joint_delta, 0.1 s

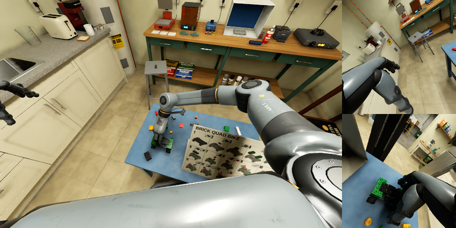R joints 68 35 -96 75 -58 62 69, 423 2 96, 6 1 -100, -83 56 -5, 74, tips 17 -3 123, 29 101 125, 6 73 121, -13 40 67. L joints -5 55 39 128 66 -98 12, 434 471 413, 1 0 -100, -100 0 -1, 96, tips 17 13 122, 29 -106 123, 6 -107 125, -18 -107 121. Torso joints 734. Base. Head -7 55. Camera 122 -9 719, 57 -7 -82, -13 -99 0

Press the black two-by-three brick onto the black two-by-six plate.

R500500500500500500500522t500491499i501505499m500534503r500501500
